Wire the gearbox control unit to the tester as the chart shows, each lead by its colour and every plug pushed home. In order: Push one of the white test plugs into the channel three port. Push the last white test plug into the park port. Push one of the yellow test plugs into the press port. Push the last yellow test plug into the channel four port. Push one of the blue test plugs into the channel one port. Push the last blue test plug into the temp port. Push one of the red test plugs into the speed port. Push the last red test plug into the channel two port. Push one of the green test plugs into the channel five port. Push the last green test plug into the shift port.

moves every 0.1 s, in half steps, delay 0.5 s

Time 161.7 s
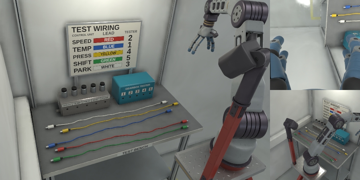C533 R615631579500600499409500458126t518426647i518574647m482574647r482426647e619550486

hold
B500505503
B500517509
B500534518
B500548526
B501556530
B503557530
B504550527
B503536520
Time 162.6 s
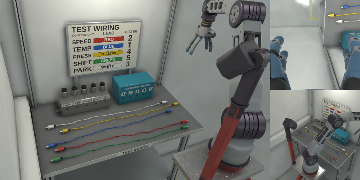C533 R605631576500600499410499456126t518426647i518574647m482574647r482426647e611550483

B501519511
hold
hold
hold
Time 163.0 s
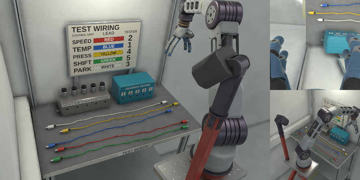C533 R568631563500600499414500448126t518426647i518574647m482574647r482426647e582550471

hold
hold
R501528498500512500500t500501500
R503556495500526500500t500504500i500496500m500496500r500504500
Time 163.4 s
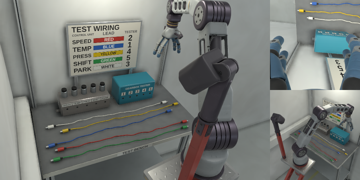C533 R560631560500600499415500447126t518426647i518574647m482574647r482426647e576550468

R505582495498544500500t500507500i500493500m500493500r500507500
R504588493498558500500t500510500i500490500m500490500r500510500
R505588495498568500500t500510500i500489500m500489500r500511500
R504582493498570499500t500509500i500489500m500489500r500511500
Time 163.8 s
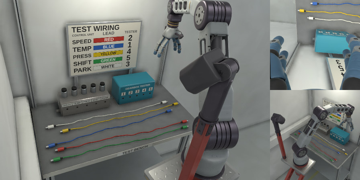C533 R561632559500600499414500449126t518426647i518574647m482574647r482426647e576550468

R505574495498570500500t500506500i500489500m500489500r500511500
R504574493498570500500t500505500i500489500m500489500r500511500
R505570495500570500500t500505500i500489500m500489500r500511500
R504570493498570500500t500507500i500489500m500489500r500511500
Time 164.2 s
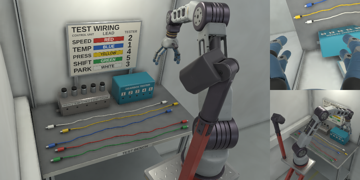C533 R561650558500600498401499484110t518437647i518563647m482563647r482437647e576553472

R505572495498570500500t500508500i500489500m500489500r500511500
R505576495499570502500t500508500i500489500m500489500r500511500
R504582493499570502500t500508500i500489500m500489500r500511500
R504586493500566502500t500509500i500488500m500488500r500512500
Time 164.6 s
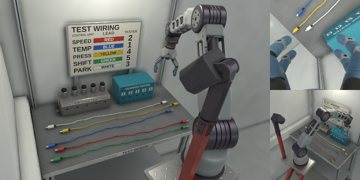C533 R562664557499600497405500532090t518445647i518550647m482550647r482450647e576557476

R504584493500554500500t500509500i500488500m500488500r500512500
R504576493500540502500t500509500i500488500m500488500r500512500
R505562495500524502500t500509500i500494500m500494500r500506500
R503548497500512500500t500510500i500494500m500494500r500506500
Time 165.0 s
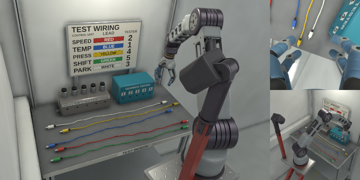C533 R563680555496600497432500573068t518454647i518538647m482538647r482462647e576561482

R501526498t500511500
Rt500502499i500497499m500497499r500503499
Rt500509497i500485495m500485495r500515495
Rt500502500i500499500m500499500r500501500
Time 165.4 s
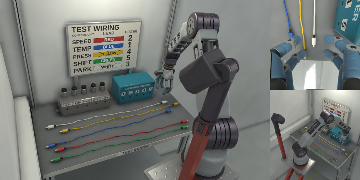C533 R564695554495600498457500590044t518465647i518525647m482525647r482475647e576567487

Rt500504501i500502501m500502501r500498501
Rt500499501i500504502m500504502r500496502
Rt500502501i500504501m500504501r500496501
R500500502t500502500i500502500m500502500r500498500
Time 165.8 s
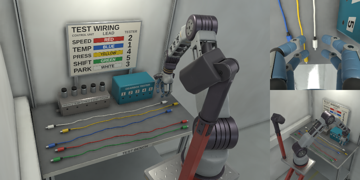C533 R564698554495600498458500591030t518473646i518519646m482519646r482481646e576569488

hold
hold
hold
R502522500
R504546499
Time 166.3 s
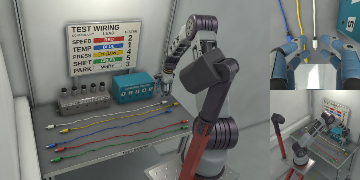C533 R564698554495600498458500591027t518477647i518520647m482520647r482480647e576569489

R505566497
R503568497
R501562498500498502500
R500552500
R500538500
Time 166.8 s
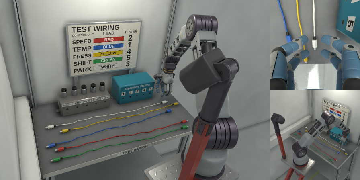C533 R564701554495600498458500591027t518479647i518521647m482521647r482479647e576571490

R498526500
R498512500
hold
R498506500500500500500
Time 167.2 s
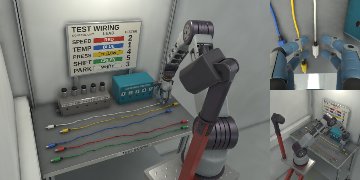C533 R565713554495600498458500591027t518479647i518521647m482521647r482478647e576577495

hold
hold
R500504500t500504500i500497500m500498501r500502501
R500502500t500506500i500495500m500496501r500504501
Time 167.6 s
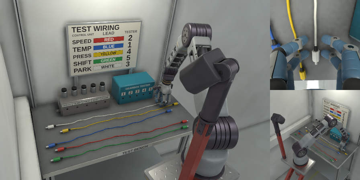C533 R565718554495600498457500590027t518479647i518521647m482521646r482478646e575581497

Rm500496500
Rt500506500i500495500m500494500r500505500
Rt500505500i500495500m500493500r500506500
Rt500505500i500495500m500494500r500506500
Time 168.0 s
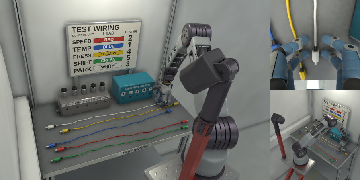C533 R565718554495600498457500590026t518479647i518521647m482521646r482478646e575581497

Rt500505500i500495500m500494500
Rt500505500i500495500m500494499r500507499
Rt500505500i500495500m500494499r500507499
Rt500506500i500495500m500499500
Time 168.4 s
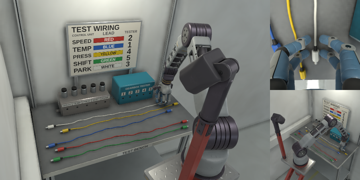C533 R565717553495600498457500590013t518487647i518515647m482516647r482479647e575580497

Rt500506499i500494499r500503499
Rt500507499i500493499
Rt500503499i500492499
Rt500509495i500488494m500489495r500512496
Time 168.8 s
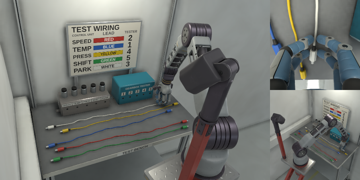C533 R565717553496600498457500590003t518492647i518511647m482511647r482480647e575580497

Rt500522487i500470482m500472485r500530487
Rt500533478i500458468m500459471r500544474
Rt500535476i500455464m500457467r500546471
hold
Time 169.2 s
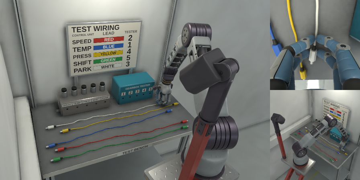C533 R565717553496600498457500590000t518493649i518510648m482511647r482479647e575580497

Ri500458466
hold
hold
hold
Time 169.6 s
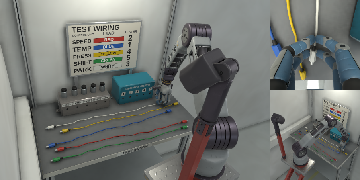C533 R565718553495600498457500590000t518497646i518505646m482508646r482482646e575581497

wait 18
R500478500
R500452498500496500500
R500424498500478500500
R499418494500458500500
R495424487500442500500
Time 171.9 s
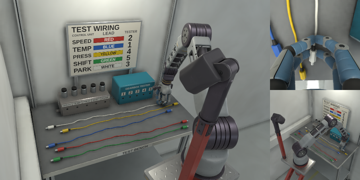C533 R565718553495600498457500590000t518496647i518506646m482508646r482482646e575581497

R488444476498434500500
R476470471498432500500
R467488467498432500500
R457498469498432500500
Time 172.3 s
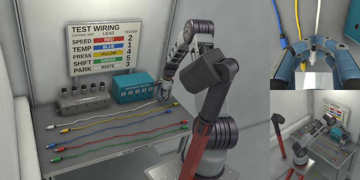C533 R565705553495600497445500584000t518496647i518506646m482508646r482482646e576573491

R455500474498432500500
R453500477498432500500
R451502477500432500500
R447500478500430500500
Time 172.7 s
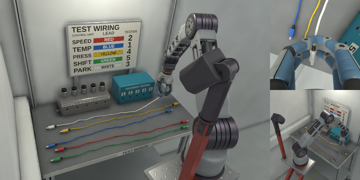C533 R561698547497600495413500550000t519496647i518506646m482508646r482482646e573566486

R445502477498430500500
R438506476498432499500
R435514477500436498500
R439528488500452500500
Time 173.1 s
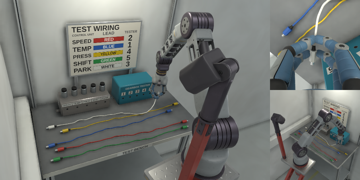C533 R552697542499600493400500504000t519496646i518506646m482508646r482482646e567566484

R452542499500472500500
R467544508500488500500
R479536507
R491520506
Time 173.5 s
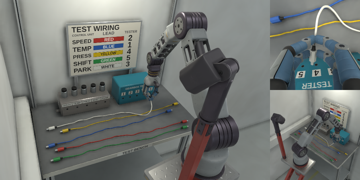C533 R540699538503600493409500458000t519496646i518506646m482508646r482482646e559566482

hold
hold
R500500500
hold
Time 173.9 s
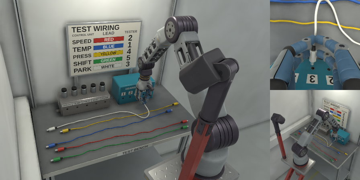C533 R532706538504600493416500446000t519497646i518506646m482508646r482482646e554572485

R499500502
R495500505
R494502510
R495502512500502502500
R495500512
R494500510
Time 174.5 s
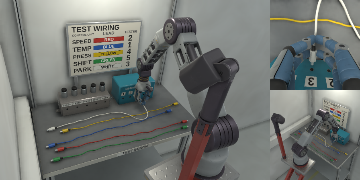C533 R532708539504600493415500447000t519497646i518506646m482508646r482482646e553573486

R494500510
R497500511
R497498511
R494498510
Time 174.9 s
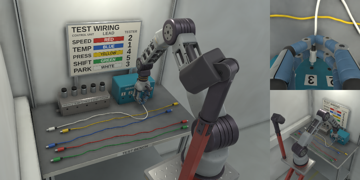C533 R531708541503600493415499447000t519497646i518506647m482508646r482482646e553574487

R494498510
R495498512
R493496514
R492496516
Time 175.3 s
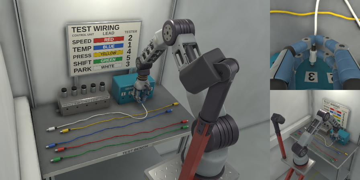C533 R530708543503600493415499447000t519497646i518506647m482508646r482482646e553576487

R494496516
R492496516
R492496516
R491496515
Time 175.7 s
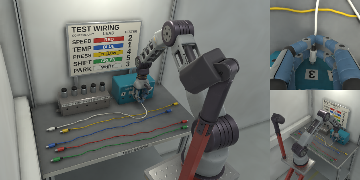C533 R529708544504600493415499447000t519497646i518506647m482508646r482482646e552577488

R495496512
R496498509
R497498505
R498498500
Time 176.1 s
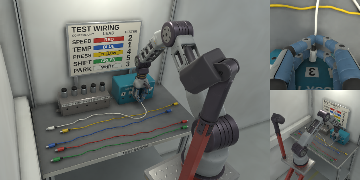C533 R528708546504600492415499448000t519497646i518506647m482508646r482483646e552578489

R500498498
R501498498
hold
hold
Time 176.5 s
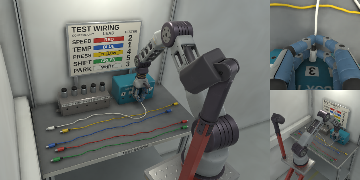C533 R528707546504600492415499448000t519497646i518506647m482508646r482483646e552578489

Rt499531478i500458467m500458469r500544472
R500500500t499519486i500470479m500470480r500534482
R500500502t499499496i500495494m500493495r500513495
R503498503t499485500i500512499m500510500r500499500
